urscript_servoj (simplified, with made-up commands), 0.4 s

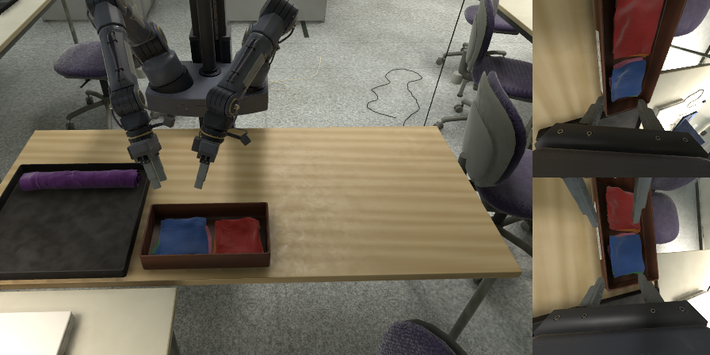R joints -12 49 -5 77 -2 31 -88, 658 -79 155, 41 29 -86, 90 -1 43, 60. L joints -5 53 15 75 -32 34 -63, 657 34 155, 41 -29 -87, 91 0 42, 60. Torso joints 474. Base. Camera 1502 191 927, -74 2 -67, 2 100 1
right: servoj([-0.2036, 0.8561, -0.0923, 1.3368, -0.0296, 0.5344, -1.5279])
right: rq_move(115)
left: servoj([-0.0805, 0.9172, 0.2576, 1.3005, -0.5634, 0.5923, -1.1005])
left: rq_move(117)
set_torso([0.474])
set_base([0.000, 0.000, 0.0000])

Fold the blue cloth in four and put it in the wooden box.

right: servoj([-0.2783, 0.6321, -0.1374, 1.5323, -0.0246, 0.6371, -1.4853])
right: rq_move(92)
left: servoj([-0.1406, 0.7247, 0.2757, 1.4830, -0.5212, 0.6762, -1.0076])
left: rq_move(93)
